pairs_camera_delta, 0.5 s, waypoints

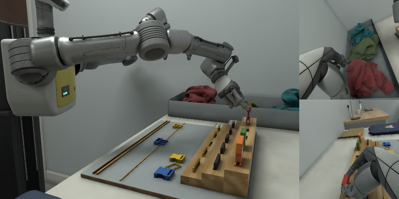R 342 27 876, 63 76 -18, -46 18 -87, 13, tips 15 29 134, 17 67 135, 7 49 68, -11 46 60. L 142 -219 1290, 0 98 19, -100 0 3, 104, tips 9 10 133, 25 -112 135, 6 -113 135, -11 -113 131. Base. Camera 329, 0 -98 -19

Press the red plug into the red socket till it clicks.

R: position x=+1 y=+5 z=+0 rotation rx=+1.4 ry=-0.2 rz=+0.6 grip=-12 thumb thumb_x=+2 thumb_y=+20 thumb_z=-6 index index_x=+3 index_y=-21 index_z=-8 middle middle_x=+0 middle_y=+1 middle_z=-2 ring ring_x=+0 ring_y=+1 ring_z=+0 | L: position x=+1 y=+0 z=+0 | base forward=+0 left=+0 turn_left=+0.0
